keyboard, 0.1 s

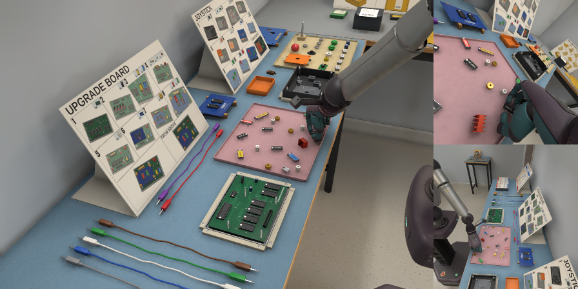R 265 693 1023, 0 100 0, -9 0 100, 11, tips 17 28 107, 18 65 108, 6 43 74, -10 40 66, -22 39 59. Base. Camera 693, -2 57 82, 100 3 0

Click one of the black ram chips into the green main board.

> x6
